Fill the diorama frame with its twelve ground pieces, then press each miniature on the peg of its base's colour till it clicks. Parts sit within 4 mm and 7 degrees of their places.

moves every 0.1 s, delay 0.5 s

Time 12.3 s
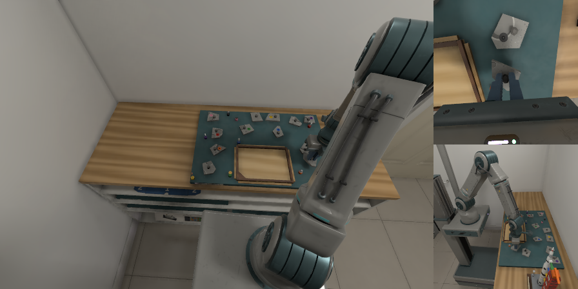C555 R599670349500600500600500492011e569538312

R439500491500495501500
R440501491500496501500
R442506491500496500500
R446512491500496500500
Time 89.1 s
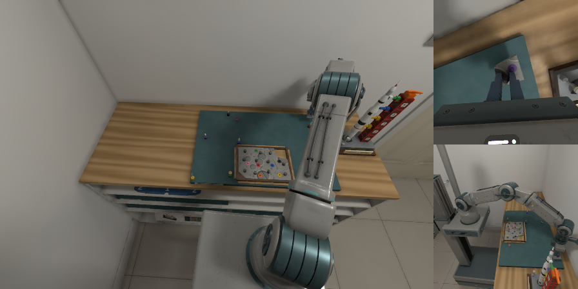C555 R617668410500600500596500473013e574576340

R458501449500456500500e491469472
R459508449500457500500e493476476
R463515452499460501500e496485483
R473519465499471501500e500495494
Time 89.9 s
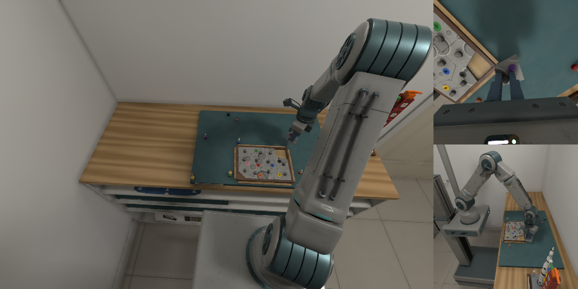C555 R584668370501600501559499581013e566541318

hold
R500501501501499500500
R500503500
R500507500500499500500
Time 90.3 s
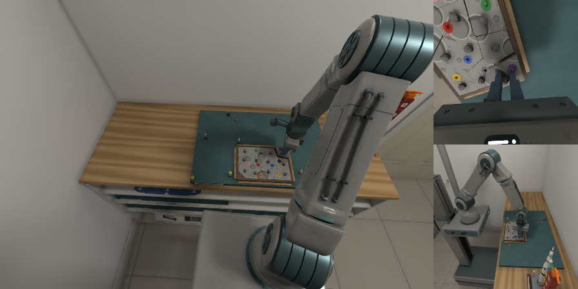C555 R576675359500600499532501595013e565541317

R500509500
R500508500
R500507500
hold
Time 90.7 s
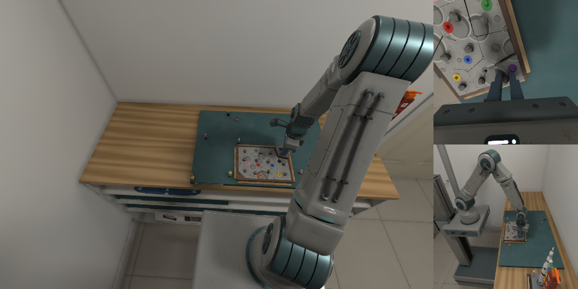C555 R576676360500600500531500595013e566541317

hold
hold
hold
R500501500500500500511
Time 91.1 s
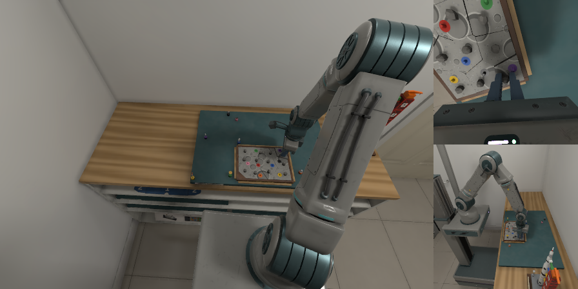C555 R576679360500600500530500595013e566543319

hold
hold
hold
R500494500
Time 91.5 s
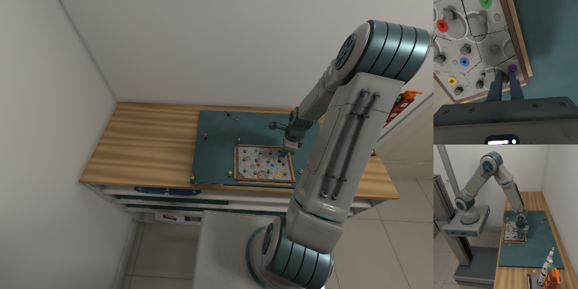C555 R576679360500600500530500595013e566543320

R500485500
R504480494500505500500
R512482483500513500500
R523488470500524500500
R532494457500535500500
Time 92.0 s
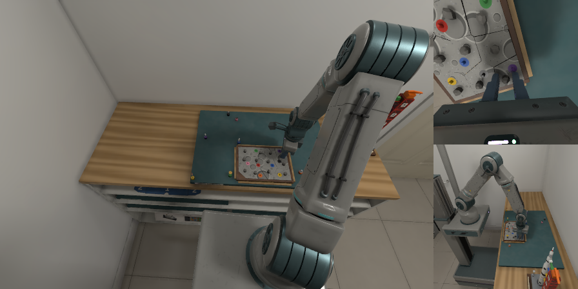C555 R576680360500600500530500595024e566544320

R531499456500534500500
R522500468500525500500
R512500483499514500500
hold
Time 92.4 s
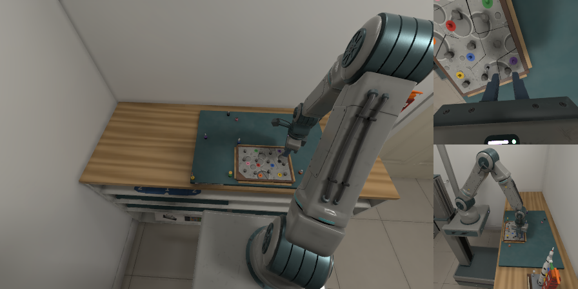C555 R578673356500600500538500592024e566539314

hold
hold
R501511500
R501522500
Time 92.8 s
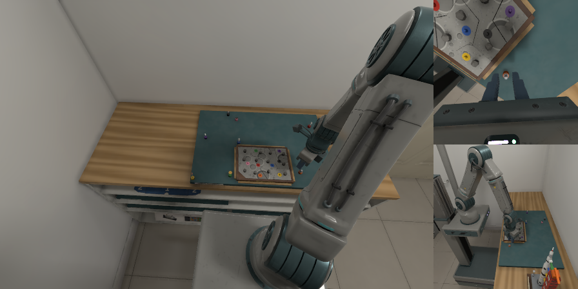C555 R589672341500600501574500567024e569535307

R501528500
R500526500
R500516500
hold
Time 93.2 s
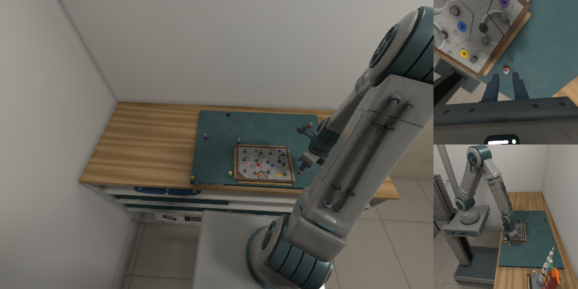C555 R591672339500600500577500563024e570534306

hold
hold
hold
hold
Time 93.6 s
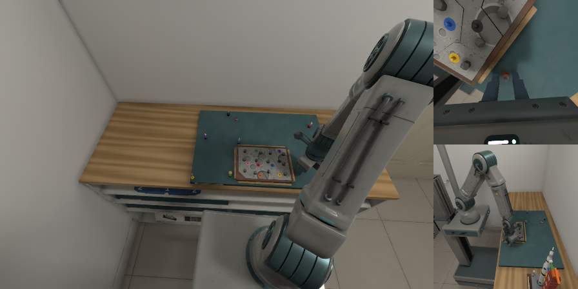C555 R591682339500600499577501564024e574541313

R500500499500500500476
hold
R500500500
hold
R500496500
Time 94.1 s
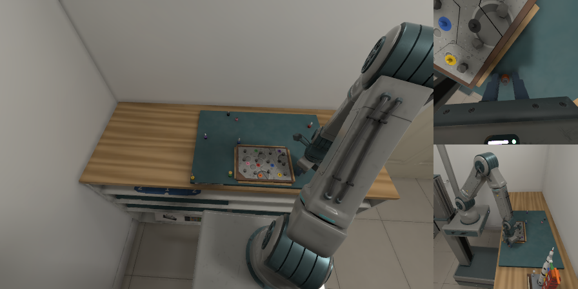C555 R591683339500600500577500564024e575542314

R500490500
R494482499
R483475498500498500500
R469477497500496500500
R455488496500495500500
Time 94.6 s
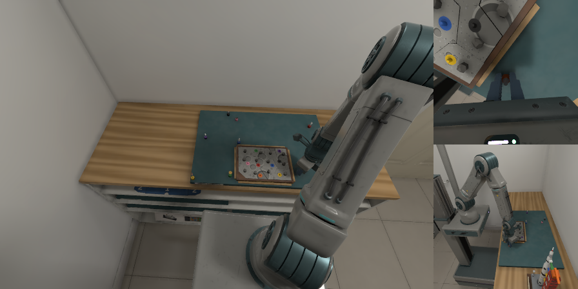C555 R591683339500600500577500564014e575542314

R446497495500494500500
R442500494500493500500
R443500493500493500500
R445500494500494501500
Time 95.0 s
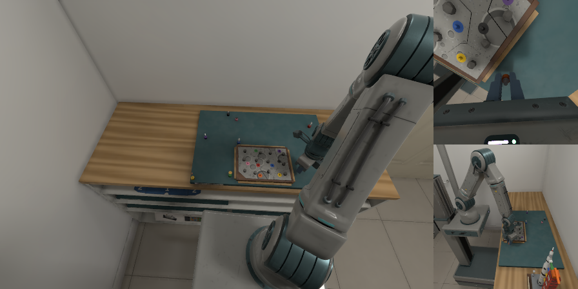C555 R588676338500600500576500564014e570537309

R456503496500495501500
R472508497
R486509498500498500500
hold
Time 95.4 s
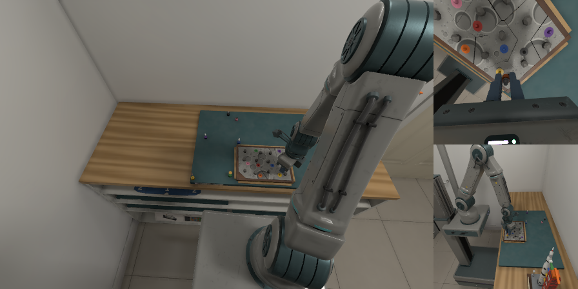C555 R567673336500600500571500571014e557532308

R499501500
hold
hold
R501500500
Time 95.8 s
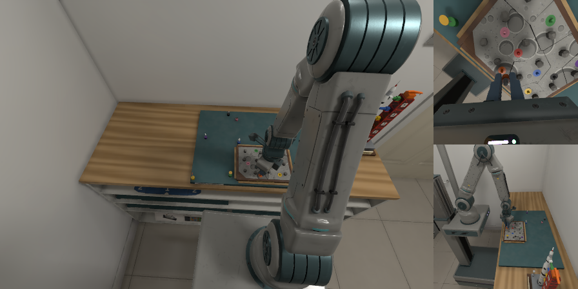C555 R549675335500600500566500575014e546532310

R502500500
R502504500
R501508500
R500509500
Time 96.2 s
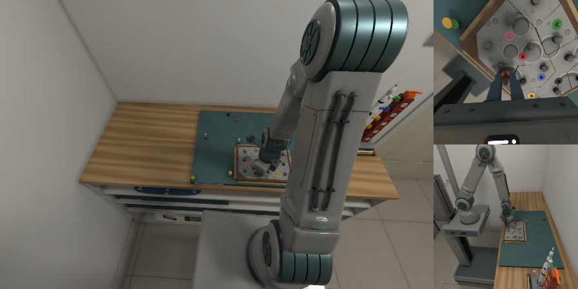C555 R547676334500600500565500576014e545533311

R500507500
hold
hold
R500505500
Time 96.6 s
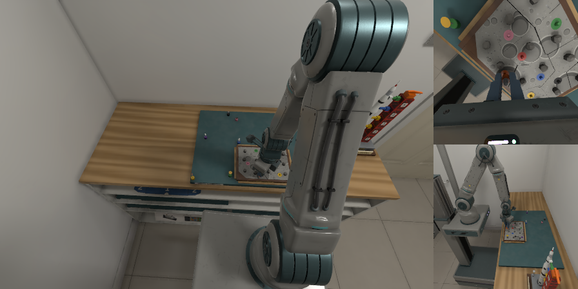C555 R548677335500600500565500576014e545533312

R500502500
R500499500
R500497500
R500497500
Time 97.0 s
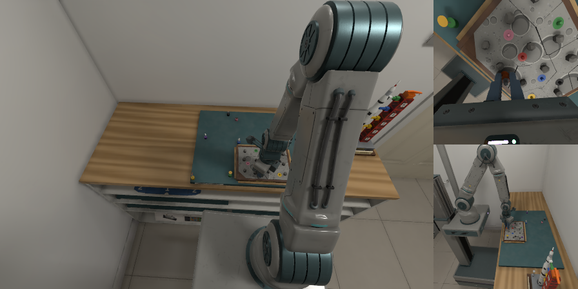C555 R548678335500600500565500576014e546534313

R500498500
hold
hold
hold
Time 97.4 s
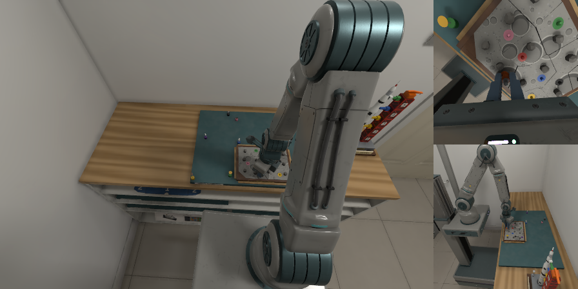C555 R548677334500600500565500576014e545534312

hold
R500503500
R500507500
R500508500
R500508500
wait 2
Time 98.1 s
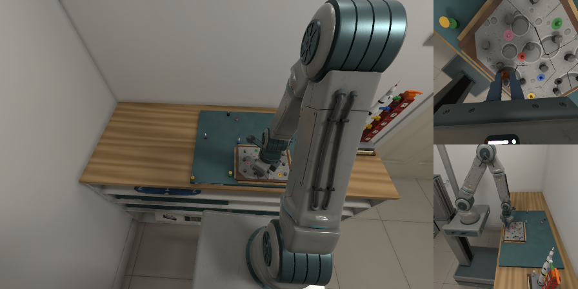C555 R548677334500600500565500576014e545533312

R500505500
R500502500
R500499500
R500497500
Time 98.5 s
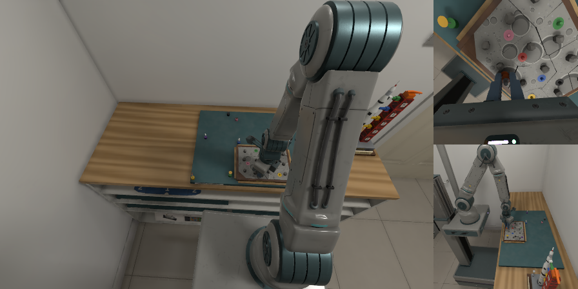C555 R548678335500600500565500576014e546534313

hold
R500498500
hold
hold
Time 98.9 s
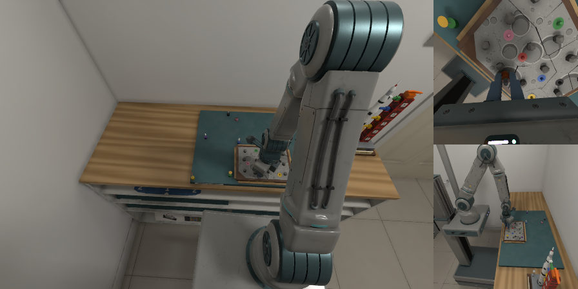C555 R548678334500600500565500576014e545534313

hold
R500501500
R500503500
R500506500
R500507500
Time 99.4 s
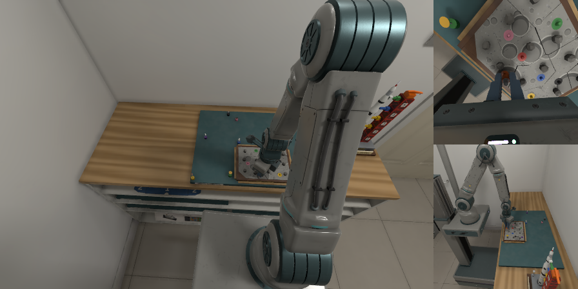C555 R547677335500600500565500576014e545533312

R500508500
hold
hold
R500505500
R500502500
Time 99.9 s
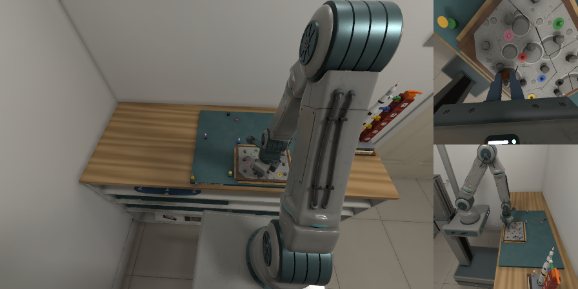C555 R547678335500600500565500576014e545534313

R500500500
R500497500
hold
hold
hold
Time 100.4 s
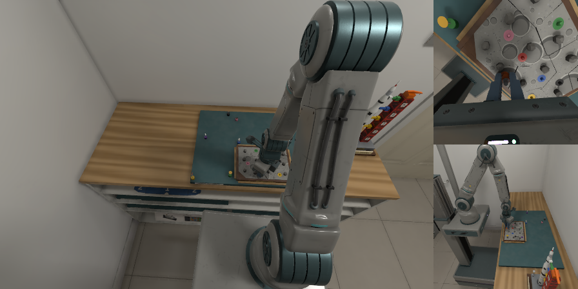C555 R547678335500600500565500576014e545534313

hold
hold
R500503500
R500506500
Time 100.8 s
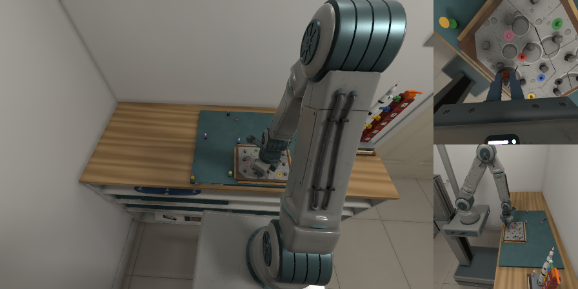C555 R547677335500600500565500576014e545533312

R500508500
R500508500
R500509500
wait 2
R500505500
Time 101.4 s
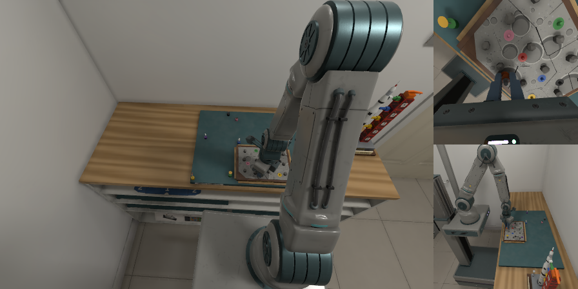C555 R547678335500600500565500576014e545534313

R500502500
R500500500
R500497500
hold
R500498500
